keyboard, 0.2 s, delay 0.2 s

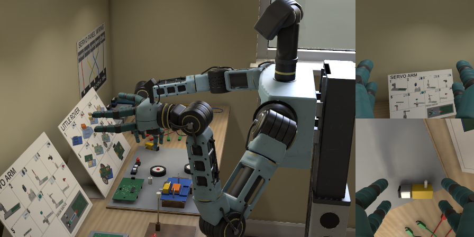R -112 924 2064, 9 99 11, -80 1 60, 74, tips 19 -45 131, 19 45 132, -19 44 131, -19 -45 131. L -161 494 1277, -93 7 37, 37 -3 93, 112, tips 19 66 131, 19 -66 131, -19 -66 131, -19 66 131. Base. Camera 980, 0 37 93, 100 0 0

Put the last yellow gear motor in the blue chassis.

R> f8
